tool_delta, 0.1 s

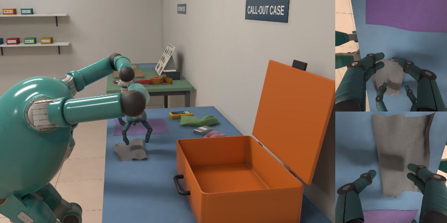R -140 570 1556, 0 100 -1, -99 0 -14, 69, tips 0 -42 146, 12 44 147, -12 44 147. L -188 529 1690, 1 100 0, 99 -1 15, 30, tips 0 24 145, 12 -23 147, -12 -23 147. Base. Camera 1419, 0 27 96, 100 1 0

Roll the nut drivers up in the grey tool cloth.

R500499510500500500510t500494500i500504500m500504500 L500500500500500500499t500500500i500500500m500500500
